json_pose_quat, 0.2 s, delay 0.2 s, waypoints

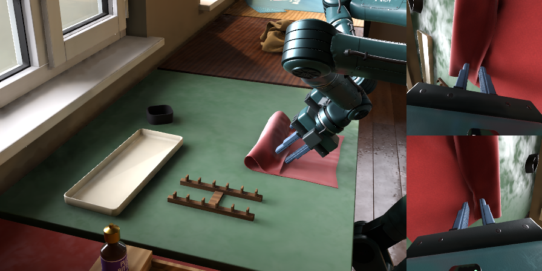R 385 -79 812, 65 0 -76, 76 0 65, 25. L 397 69 812, 66 -1 -75, -75 1 -66, 23. Base. Camera 279 1093 1380, 27 -85 -46, -95 -32 2
{"right": {"position": [0.385, -0.079, 0.812], "rotation": [0.242, 0.664, 0.663, 0.245], "gripper": 0.025}, "left": {"position": [0.397, 0.069, 0.812], "rotation": [0.246, -0.656, 0.668, -0.250], "gripper": 0.023}, "base": [0.000, 0.000, 0.000]}

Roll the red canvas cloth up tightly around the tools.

{"right": {"position": [0.354, -0.082, 0.830], "rotation": [0.165, 0.688, 0.687, 0.167]}, "left": {"position": [0.366, 0.066, 0.830], "rotation": [0.171, -0.680, 0.692, -0.170], "gripper": 0.028}, "base": [-0.001, 0.000, 0.000]}
